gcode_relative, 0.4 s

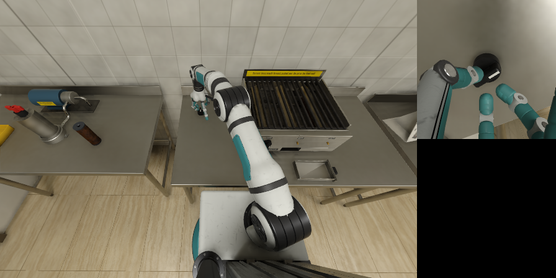R 742 248 57, 0 0 -100, -9 100 0, 23, tips 0 -20 147, 113 -37 129, 12 16 146, -12 16 146, -113 -36 129. Base. Camera 14 189 803, 54 0 -84, 1 -100 0

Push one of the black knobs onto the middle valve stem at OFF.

G91 G1 X0.2 Y-0.2 Z-25.8 A0.0 B0.0 C0.0 S12.7
M100 (thumb) 0.0 6.0 0.6
M100 (middle) -3.3 -3.8 -0.1
M100 (ring) 3.3 -4.2 -0.1
